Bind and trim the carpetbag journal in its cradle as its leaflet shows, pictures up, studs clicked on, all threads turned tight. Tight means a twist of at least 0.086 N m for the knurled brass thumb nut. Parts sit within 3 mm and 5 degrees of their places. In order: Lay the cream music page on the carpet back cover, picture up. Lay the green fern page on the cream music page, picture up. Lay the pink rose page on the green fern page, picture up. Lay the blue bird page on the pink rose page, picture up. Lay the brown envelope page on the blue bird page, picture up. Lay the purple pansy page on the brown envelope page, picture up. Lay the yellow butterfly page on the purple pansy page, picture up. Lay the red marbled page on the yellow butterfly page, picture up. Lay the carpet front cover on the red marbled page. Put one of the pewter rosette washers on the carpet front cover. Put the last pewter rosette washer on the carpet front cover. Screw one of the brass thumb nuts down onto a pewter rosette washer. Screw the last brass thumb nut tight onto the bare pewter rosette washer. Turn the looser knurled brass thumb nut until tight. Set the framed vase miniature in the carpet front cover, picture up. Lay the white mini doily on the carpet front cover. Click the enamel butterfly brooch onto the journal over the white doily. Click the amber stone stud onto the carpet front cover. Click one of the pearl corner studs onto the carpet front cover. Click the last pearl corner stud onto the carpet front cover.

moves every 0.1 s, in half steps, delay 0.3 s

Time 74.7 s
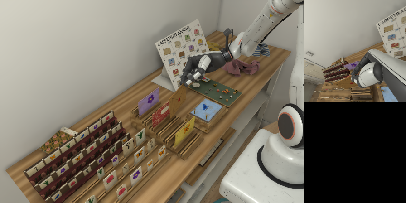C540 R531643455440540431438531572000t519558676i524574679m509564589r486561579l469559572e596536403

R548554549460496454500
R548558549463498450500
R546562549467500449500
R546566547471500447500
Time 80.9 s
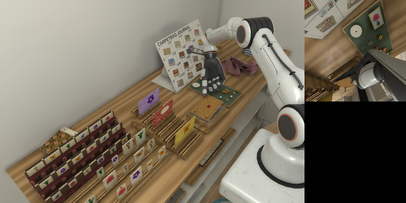C540 R563687486471533410544588519000t520554676i524578678m509564589r486560580l469559572e585587444

R500496498m500501505r500500503l501499506
Rm500500503
R500494500m500500503r500500503l501500503
R502494500r500500503
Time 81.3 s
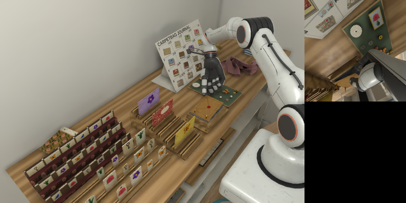C540 R563687486471533410544588519004t521548676i522585678m509562601r486558587l470555580e585587444

R504496504m500500502r500500503
R505496509r500500503
R506496517
R508496521
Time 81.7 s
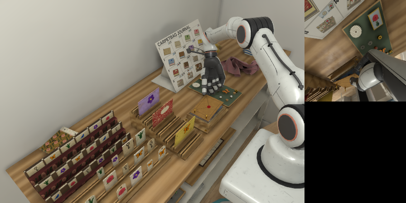C540 R563686486471534410544588519004t521549676i522585678m509562605r486558591l470555584e585587444

R510492521500500502500
R506482519499500506500
R495472512501498514500
R480464504504496524500
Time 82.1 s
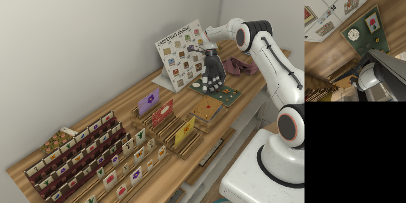C540 R564686490471534410544588519004t521549676i522585678m509562606r486558594l470555585e586591445

R462460494509492537500
R449460487512490547500
R439460482513492553500
R436460480517494558500
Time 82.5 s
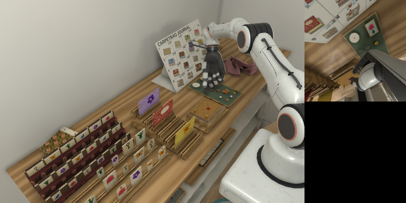C540 R563680493469531410534592520003t521549676i522585678m509562606r486558594l470555585e588592445

R432460475520496560500
R432460473523498558500
R432460473525502557500
R432462471525504557500
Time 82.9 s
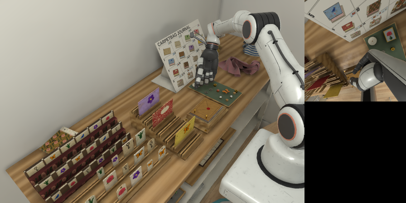C540 R550672490465527410494595531003t521549676i522584678m509562606r486558594l470555585e589581442

R431462469527508555500
R429462469529510551500
R429462465529512549500
R431468463530514547500
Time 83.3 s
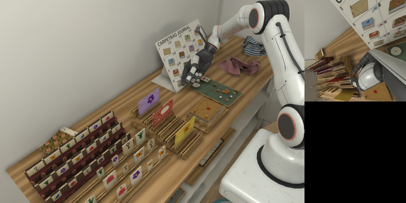C540 R534664485456525414454576545003t521549676i522584678m509562606r486558594l470555585e590570437

R432476459530516543500
R436484456529518537500
R446494455523518530500
R456502458518514524500
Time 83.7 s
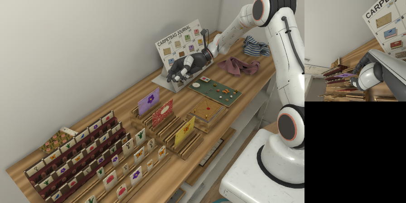C540 R517656479442524423435542563003t521549676i522584678m509562606r486558594l470555585e589561431

R471506469513510515500
R484508478507508509500
R495504487
hold
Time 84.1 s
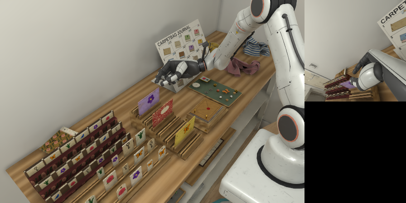C540 R504654471428523434435514575003t521549676i522584678m509562606r486558594l470555585e585557427

R500498498
hold
R500500498
R500506496
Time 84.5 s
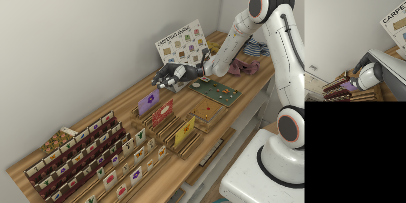C540 R502655469425523438438509578003t521549676i522584678m509562606r486558594l470555585e584557427

R500512496
R502518496
R502524496
R500526496
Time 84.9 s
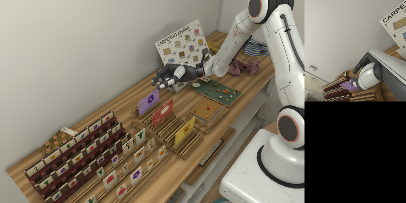C540 R502656468425522437438509578003t521549676i522584678m509562606r486558594l470555585e584558427

R500522498
R502514498
R502510498
hold
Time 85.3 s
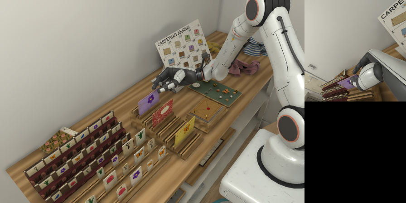C540 R502661468425522437437509578003t521549676i522584678m509562606r486558594l470555585e583561430

R500500498
hold
hold
Rt500501500i500498500
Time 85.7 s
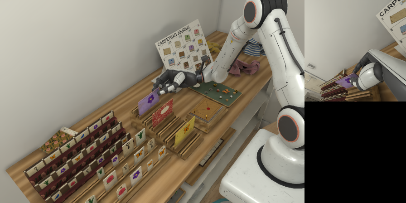C540 R502664468425522437438509578003t521549676i522584678m509562606r486558594l470555585e583563431

Rt501504500i501496500
Ri501495500
Ri500495500
Rt500503500i500495500
Ri500495500
Rt500503500i501495500
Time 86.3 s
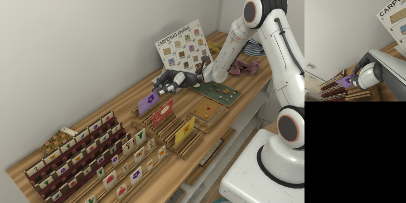C540 R502664468425522437438509578000t521552676i523581678m509562606r486558594l470555585e583563431

Rt500503501
Rt501511496i502488495m500500498r500500498l500500498
Rt502524490i504476489m500499495r500500496l501500496
R500496498t504534484i507466482r500500496
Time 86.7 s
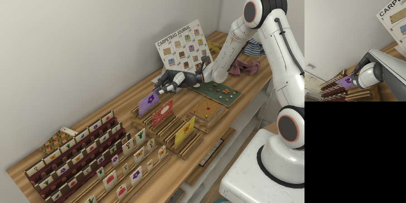C540 R502664468425522437438509578000t521554676i523576679m509562606r486558594l470555585e583563431

R500490498i506468483m500500495r500500496l501501496
R502480498i506467484m500500495r500500496l501501496
R502468498r500500496
R502462498i506467484m500500496r500501496l500501497
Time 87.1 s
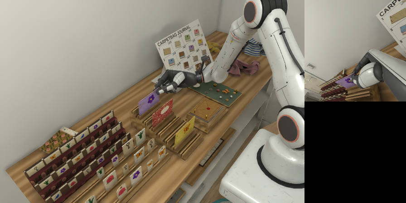C540 R502664468425522437438509578000t521556676i524574678m509561601r486557590l470555582e583563431

R500466498m500500496r500501496l500501497
R500476498
R500486498500498502500m500500496r499501496l500501497
hold
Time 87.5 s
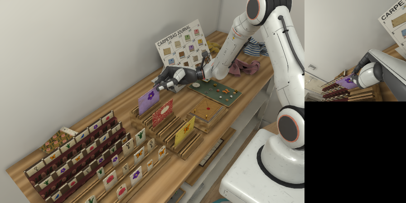C540 R502658468425523438438509578000t522557676i524574678m509562596r486558585l470557577e583559428

Rm500501497r499502498l500501498
hold
R502498498m500502498r500502499l500501499
R506494501496500500500
